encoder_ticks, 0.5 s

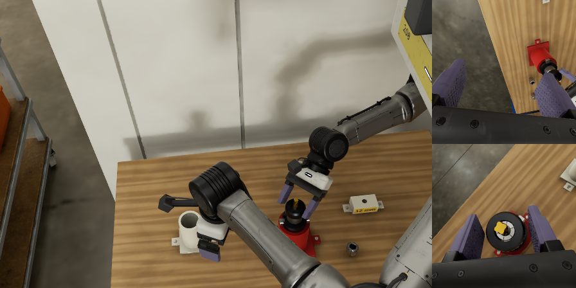R joints -23 -7 -26 106 12 -43 143, 312 52 193, 54 57 -63, 73 -69 0, 60. L joints 55 42 -69 104 -114 88 31, 500 198 361, 2 -7 -100, -42 -90 5, 94. Torso joints 716. Base. Camera 485 709 1262, 0 -64 -77, -99 8 -7
1788,1971,1756,3258,2190,1559,3674,60,2679,2527,1262,3226,750,3053,2403,94,716,0,0,2048

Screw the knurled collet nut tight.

1820,1939,1741,3261,2053,1390,3765,60,2679,2528,1262,3227,750,3054,2403,94,716,0,0,2048
